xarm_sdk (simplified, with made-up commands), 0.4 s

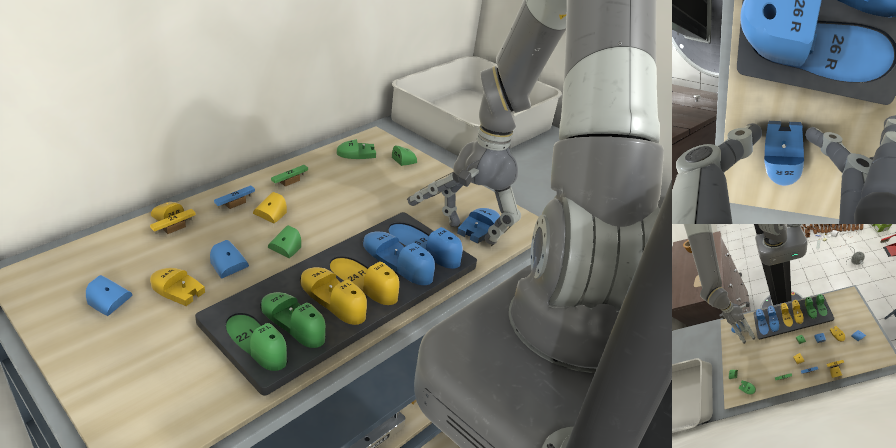R 429 -310 38, -2 9 -100, 99 15 0, 60, tips 0 -43 176, 30 125 157, 0 40 178, -30 123 158. Base. Camera -168 576 781, 60 -54 -59, -64 -76 3
arm.set_servo_cartesian([429.4, -310.1, 38.2, -179.8, -5.1, 98.5])
arm.set_gripper_position(333)
arm.move_thumb(0.0, -42.5, 175.6)
arm.move_index(30.3, 124.9, 156.8)
arm.move_middle(0.0, 40.4, 177.6)
arm.move_ring(-30.3, 123.1, 158.5)
base.move(0.0, 0.0, 0.0)

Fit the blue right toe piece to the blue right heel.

arm.set_servo_cartesian([429.5, -310.3, 37.4, -179.9, -5.0, 98.6])
arm.set_gripper_position(214)
arm.move_thumb(0.0, -30.5, 175.6)
arm.move_index(30.3, 124.7, 156.9)
arm.move_middle(0.0, 29.4, 177.6)
arm.move_ring(-30.3, 125.3, 156.9)
base.move(-0.2, 0.0, 0.0)
